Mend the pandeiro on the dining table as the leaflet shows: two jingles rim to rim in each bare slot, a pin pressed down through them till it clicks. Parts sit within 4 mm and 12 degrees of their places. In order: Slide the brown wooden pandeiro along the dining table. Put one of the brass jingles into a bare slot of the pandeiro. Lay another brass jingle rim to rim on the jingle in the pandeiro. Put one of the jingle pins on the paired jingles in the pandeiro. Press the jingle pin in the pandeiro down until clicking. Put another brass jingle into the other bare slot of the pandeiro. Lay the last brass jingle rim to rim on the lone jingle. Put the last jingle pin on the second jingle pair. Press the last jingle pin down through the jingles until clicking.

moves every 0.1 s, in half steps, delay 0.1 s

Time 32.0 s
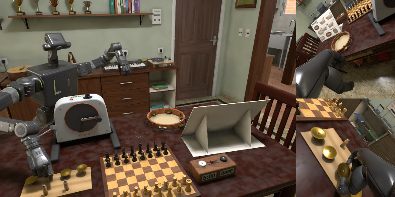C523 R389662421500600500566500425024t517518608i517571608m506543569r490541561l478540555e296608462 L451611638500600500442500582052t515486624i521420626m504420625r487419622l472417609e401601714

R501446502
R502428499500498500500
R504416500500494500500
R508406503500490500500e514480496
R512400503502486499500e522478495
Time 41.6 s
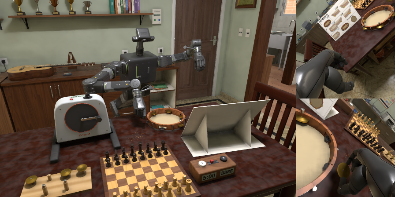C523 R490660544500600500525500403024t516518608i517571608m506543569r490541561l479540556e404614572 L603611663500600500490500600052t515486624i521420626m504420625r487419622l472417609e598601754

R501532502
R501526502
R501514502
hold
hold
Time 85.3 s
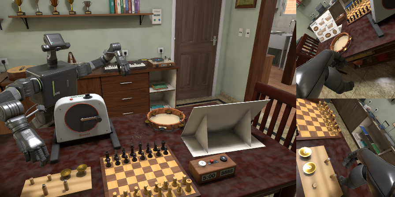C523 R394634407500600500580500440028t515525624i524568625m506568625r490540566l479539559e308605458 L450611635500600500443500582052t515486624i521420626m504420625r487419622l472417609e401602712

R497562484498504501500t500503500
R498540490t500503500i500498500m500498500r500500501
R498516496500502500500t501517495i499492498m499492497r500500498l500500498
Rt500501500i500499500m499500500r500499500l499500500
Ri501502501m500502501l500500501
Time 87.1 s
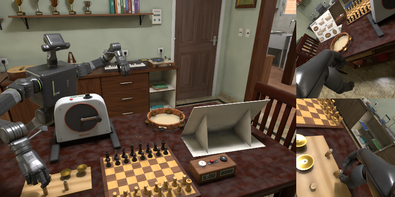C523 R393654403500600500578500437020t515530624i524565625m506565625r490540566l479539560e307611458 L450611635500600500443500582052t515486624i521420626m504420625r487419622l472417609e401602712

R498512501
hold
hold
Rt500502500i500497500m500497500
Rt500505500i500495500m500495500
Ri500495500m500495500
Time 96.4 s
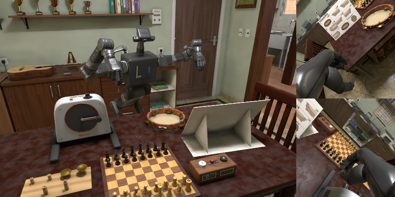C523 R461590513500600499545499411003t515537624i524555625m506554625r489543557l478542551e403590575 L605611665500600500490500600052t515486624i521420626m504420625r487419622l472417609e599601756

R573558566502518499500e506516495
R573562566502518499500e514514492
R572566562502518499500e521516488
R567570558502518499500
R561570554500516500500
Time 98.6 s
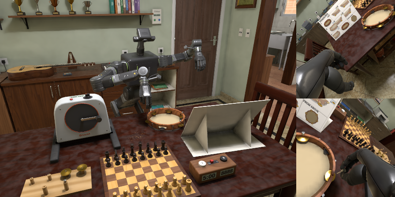C523 R500640547500600500512500401003t515537624i524555625m506554625r490543556l478542551e419607569 L605611665500600500490500600052t515486624i521420626m504420625r487419622l472417609e599601756

R498512501500502500500
R498524501
R498530501
R497526499
R497520499
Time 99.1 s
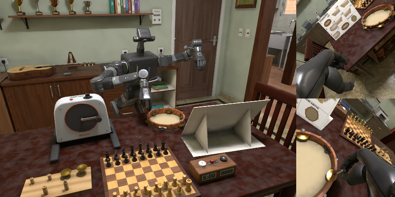C523 R500645547500600500511500401003t515537624i524555625m506554625r490543556l478542551e418609569 L605611665500600500490500600052t515486624i521420626m504420625r487419622l472417609e599601756

R498514501
R498508501
hold
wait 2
R496502500
R496506500
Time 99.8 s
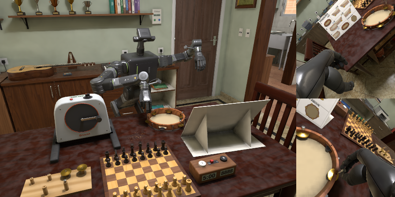C523 R500648547500600500511500401003t515537624i524555625m506554625r490543556l478542551e418611570 L605611665500600500490500600052t515486624i521420626m504420625r487419622l472417609e599601756

R496508502
R498508501
R498508501
R498508501
R498508501
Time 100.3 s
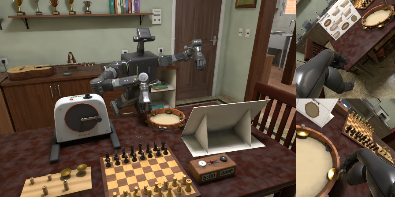C523 R499650547500600500511500401003t515537624i524555625m506554625r490543556l478542551e418612570 L605611665500600500490500600052t515486624i521420626m504420625r487419622l472417609e599601756

R498508501
hold
hold
R497498499
hold
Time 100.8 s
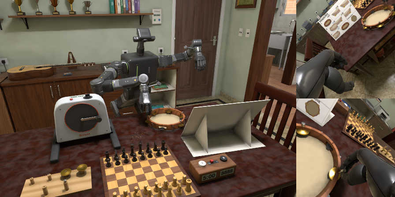C523 R500652547500600500511500401003t515537624i524555625m506554625r490543556l478542551e418613570 L605611665500600500490500600052t515486624i521420626m504420625r487419622l472417609e599601756

Rt502505499i499495498m500499500
Rt501502500i500498500
Rt500499500i500501500m500501500
Rt500499500i500502500
Rt500498500i499502500m500503500
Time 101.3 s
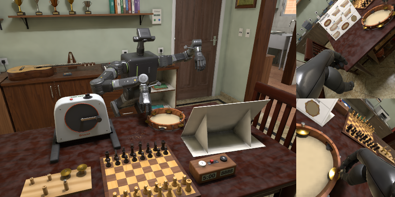C523 R499652547500600500511500401004t515536624i525556626m506554625r490543556l478542551e417613570 L605611665500600500490500600052t515486624i521420626m504420625r487419622l472417609e599601756

Rt500498500i500503500m500503500
Rt500495500i500505500m500507500r500499501l500499501
Rt500497500r500500503
Rr500499504l501499503
Rr501497505l501499506
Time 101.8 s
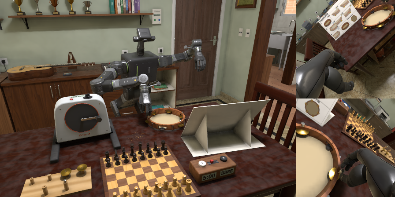C523 R499652546500600500511500401015t515531624i524561626m506561625r490542557l477541552e417613570 L605611665500600500490500600052t515486624i521420626m504420625r487419622l472417609e599601756

Rr500498506l501499505
Ri499500500l500500503
Rr500501503l500500502
R499490503r500500502
R501482502
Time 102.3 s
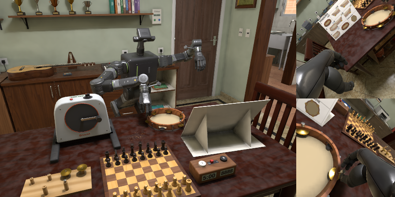C523 R499652546500600500511500401016t515531624i524562626m506563625r490540565l478540558e417613570 L605611665500600500490500600052t515486624i521420626m504420625r487419622l472417609e599601756

R501478502l501499501
R498480501
R498488501
R498494501
hold
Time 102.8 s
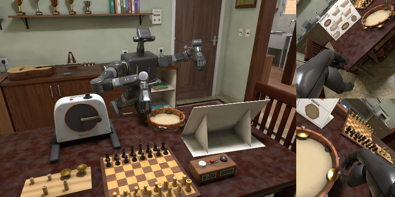C523 R500648547500600500511500401016t515531624i523562626m506563625r490540566l479539560e418611570 L605611665500600500490500600052t515486624i521420626m504420625r487419622l472417609e599601756

hold
Rt500505500i500494500m500495500
hold
Rt500505500i500493500m500495500
Rt500505500i500493500m500495500
Rt500504500i500494500m500495500
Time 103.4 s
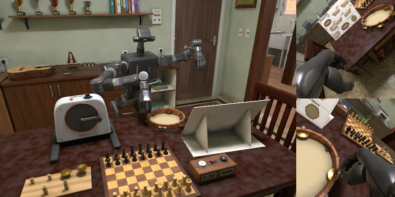C523 R500648547500600500511500401005t515536624i524556626m506557625r490540566l479539560e418611570 L605611665500600500490500600052t515486624i521420626m504420625r487419622l472417609e599601756

Rt500504500m500495500
Rt500505500m500496500
Rt500504499i500497499m500498499
Rt501510496i499494497m500495497r500500498l500500498
Rt501514495i498493497m499494497r500500497
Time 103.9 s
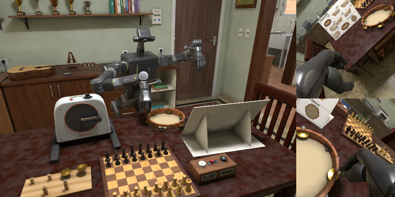C523 R500648547500600500511500401000t515541624i524551626m506551625r490540566l479539560e418611570 L605611665500600500490500600052t515486624i521420626m504420625r487419622l472417609e599601756

Rt501508497i499496498m500496498r500500497l501500497
R498500501t500503500i499498500m500499500r500500497l501501497
R498504501t500502499r500500497
R498508501r500501498l500501498
R498510501i499498499
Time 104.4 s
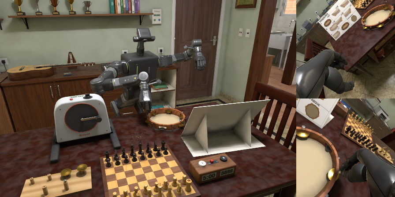C523 R500649547500600500511500401000t515542624i524551626m506551625r490540561l479540555e418612570 L605611665500600500490500600052t515486624i521420626m504420625r487419622l472417609e599601756

R498510501e498498501
R498512501i500498499
R498514501t501510497i499495498m500497499
R498518501t502516494i498492497m499494497r500501499l500500499
R497514499t502517494r500501498l500501498
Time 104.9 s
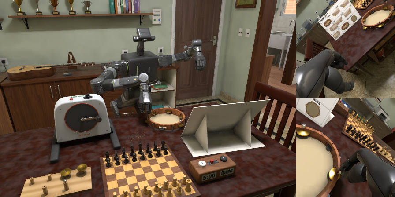C523 R500651547500600500511500401000t515542624i524550625m506550624r490541561l479540555e418612570 L605611665500600500490500600052t515486624i521420626m504420625r487419622l472417609e599601756

R497516499r500501497
R496520500t502511496i498491497m500496498l500501498
R496522500t501505498i499493498m501498500l500500499
R496524500t501507498i498493498m501498500r500500501l500500501
R497520499t501508497
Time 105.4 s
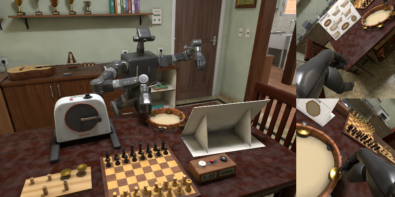C523 R500654547500600499511499401000t515543624i525548625m506549624r490542558l478541552e418613570 L605611665500600499490501600052t515486624i521420626m504420625r487419622l472417609e599601756

R498518501t500506498i498499499m500499500l501499502
R498518501t500507498r500500502
R496516502t501512496i498495498m499496499r500500501
Rt501514494i498493497m499495498r500500499l500500499
Rt502515494r500501498l500501498
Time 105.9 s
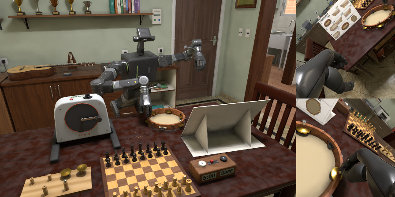C523 R500656547500600499511499401000t515543624i524550625m506549624r490542560l479540554e418614570 L605611665500600499490501600052t515486624i521420626m504420625r487419622l472417609e599601756

Rt502516493i497489496m500494497r500501497
Rl500501498
R497498497t501511495i497493497m500498498r499500499l500500499
R494474496t500495499i499507501m501511501r499499502l500500501
R489440490t500477501i499526502m500523502r500498507l500499504
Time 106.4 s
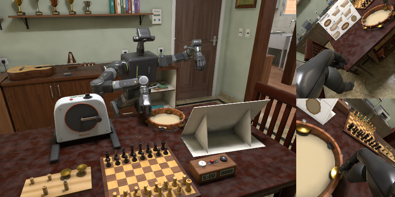C523 R500655547500600500511500401000t515543624i525547624m506550624r490542557l478541552e417614570 L605611665500600500490500600052t515486624i521420626m504420625r487419622l472417609e599601756

R481408487t500471502i501530502m501527502r500499505l501498507e490456498
R471394478500498500500t500476501i500525499m499520501e480450500
R457394467500492500500i499514498m499511500r500500502e468454508
R445404455502486499500i499506499r500500502l500500502e452462515
R434410444502482499500r500500502
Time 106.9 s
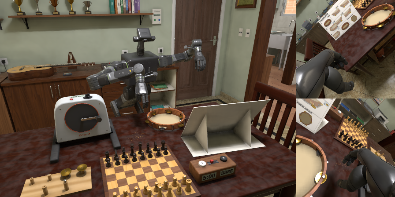C523 R492631540500600500515500401050t515514625i524579626m506579626r490541563l479539559e413604571 L605611665500600499490501600052t515486624i521420626m504420625r487419622l472417609e599601756

R427418439500480500500r500500502
R424416437499480498500
R424418437500480500500
R424420437498480501500
R424418437498480501500
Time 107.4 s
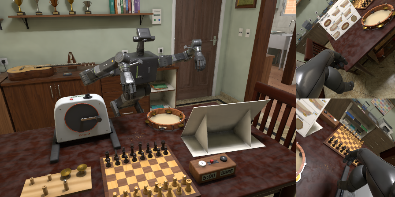C523 R473609524500600501533501405052t515513624i524580626m506580626r490541566l479539560e402597575 L605611665500600500490500600052t515486624i521420626m504420625r487419622l472417609e599601756

R424418437500480500500
R430424441500482500500e507464501
R437432447498484501500e514464498
R449444459498486501500
R465462472498490501500
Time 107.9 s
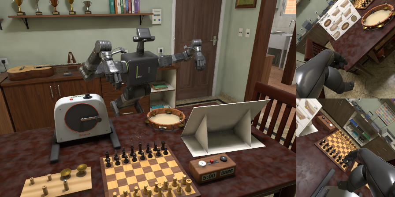C523 R454589508500600501549501413052t515513624i524580626m506580626r490541566l479539560e404588575 L605611665500600500490500600052t515486624i521420626m504420625r487419622l472417609e599601756

R479474483498494501500
R490488493
hold
hold
hold
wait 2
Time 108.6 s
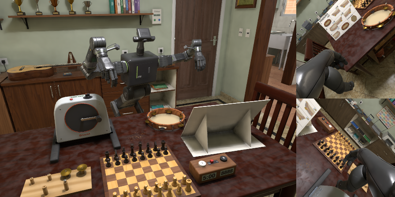C523 R451586505500600500551500414052t515513624i524580626m506580626r490541566l479539560e405586575 L605611664500600500490500600052t515486624i521420626m504420625r487419622l472417609e599601756

R501500502
hold
R499498503
R499498503
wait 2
B499497501
B498491504
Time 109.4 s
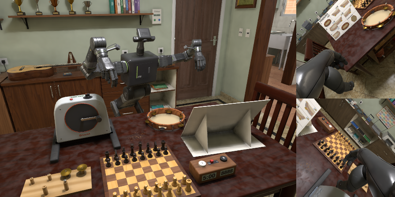C523 R452586505500600500551500414052t515513624i524580626m506580626r490541566l479539560e405586575 L605611664500600500490500600052t515486624i521420626m504420625r487419622l472417609e599601756

B496484507
B495478510
B493471513
B492465515
B491459518
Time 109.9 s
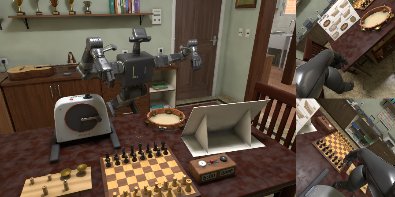C523 R447586501500600500554500416052t515513624i524580626m506580626r490541566l479539560e399586570 L595611666500600500487500599052t515486624i521420626m504420625r487419622l472417609e588601756

B490454520
B489449523
B488445524
B487441526
B486437528
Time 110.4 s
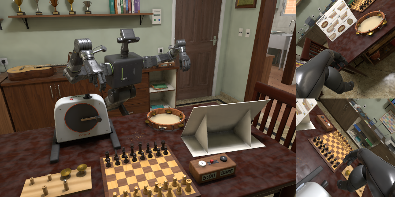C523 R437586490500600500561500421052t515513624i524580626m506580626r490541566l479539560e385586556 L571611666500600500479500598052t515486624i521420626m504420625r487419622l472417609e559601756

B486434529
B485431530
B485429531
B485429531
B484427532
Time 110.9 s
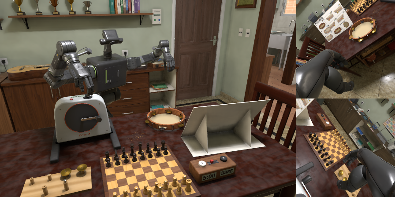C523 R424586474500600500569500428052t515513624i524580626m506580626r490541566l479539560e366586534 L538611663500600500468501595052t515486624i521420626m504420625r487419622l472417609e517601752

B484427532
B485429532
B485430531
B485430531
B486433529
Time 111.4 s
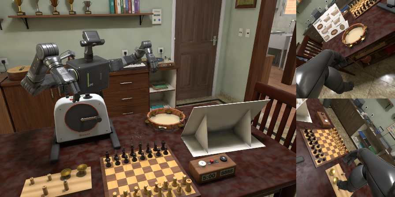C523 R414586456500600500577500437052t515513624i524580626m506580626r490541566l479539560e348586508 L504611657500600500457500590052t515486624i521420626m504420625r487419622l472417609e472601742

B487436528
B487440526
B488444525
B488448524
B489453521
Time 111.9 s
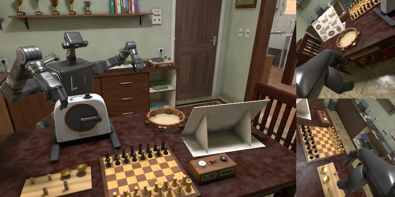C523 R406586439500600500583500445052t515513624i524580626m506580626r490541566l479539560e335586484 L476611648501600500448500586052t515486624i521420626m504420625r487419622l472417609e435601729

B491459518
B492465515
B493471513
R502496505500500500500 B495477510
B496483507
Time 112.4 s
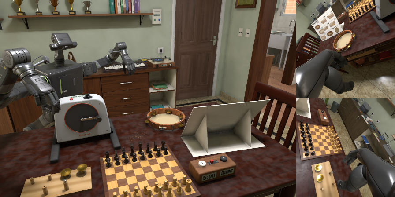C523 R402586428500600500586500450052t515513624i524580626m506580626r490541566l479539560e328586468 L459611642501600500443500582052t515486624i521420626m504420625r487419622l472417609e412601720

B497490504
hold
hold
hold
hold
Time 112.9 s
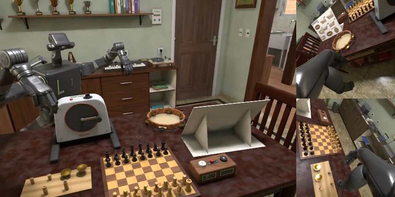C523 R401586427500600500587500451052t515513624i524580626m506580626r490541566l479539560e327586464 L456611641500600500443500582052t515486624i521420626m504420625r487419622l472417609e406601717

hold
hold
R498498501t500499500i499502500m500499499
Rt500493501i498508501m499486493
Rt500484501i495516501m499470477
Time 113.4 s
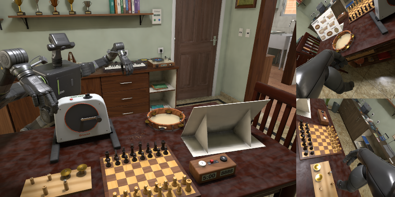C523 R401586427500600501587500450053t515512624i523582626m506579625r490541566l479539560e327586465 L456611641500600500443500582052t515486624i521420626m504420625r487419622l472417609e407601717

Rt500479499i494521498m500467460
Rt500482498i494516497m501479462
hold
Rt500496499i498503499
Rm500500495
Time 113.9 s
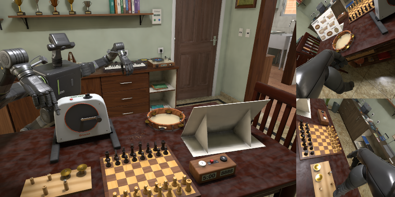C523 R401586427500600500587500450072t515488623i516606624m506543579r490541566l479539560e327586465 L456611641500600500443500582052t515486624i521420626m504420625r487419622l472417609e407601717

Rt500504501i500499500m500500495
R503510501t500509502i500494502
R508528503t500511501i500489502
R515556504500498500500t500512499i500485499
R524582505t500510495i500488497
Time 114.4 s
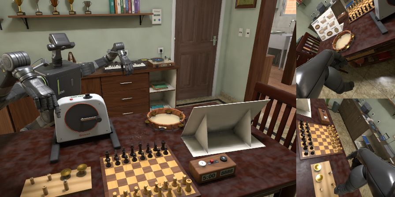C523 R403590427500600500587500451057t515498625i515596626m506543574r490541566l479539560e326588464 L456611641500600500443500582052t515486624i521420626m504420625r487419622l472417609e407601717

R531600506500496500500t500510489i500491490
R534606507t500507491
R533608510499496498500t500503494i500496492
R532610508499496498500t500503495i500498496e488538499
R532610508500496500500t500504497i500498499m500500499r500500499l500500499e496534500
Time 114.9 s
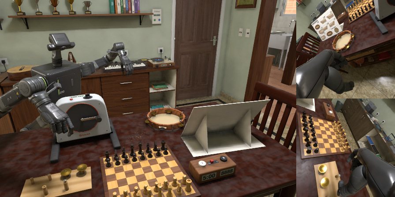C523 R411617429500600500588500453037t515511614i516583615m506543574r490541566l479539560e323600463 L456611641500600500443500582052t515486624i521420626m504420625r487419622l472417609e407601717

R535610509500496500500t500502496i500498496m500501500r500499500l501500500e503534501
R532606508t500501500i500498500l500500499
R529598507499498498500i500499500m500500499r500500499l500500498
R522586505499498498500t500500499i500500499m500500501r500500501l500499500
R517566503499498498500r500500501l500500501
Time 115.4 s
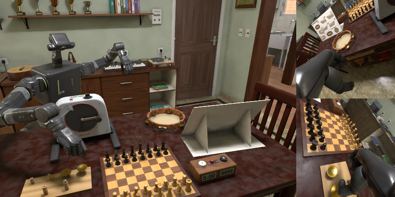C523 R420646431500600500590500456033t515514611i516580613m506544573r490540565l478539558e324609463 L456611641500600500443500582052t515486624i521420626m504420625r487419622l472417609e407602717

R510552502m500500501r500500501
R505542502
R501526502
hold
hold
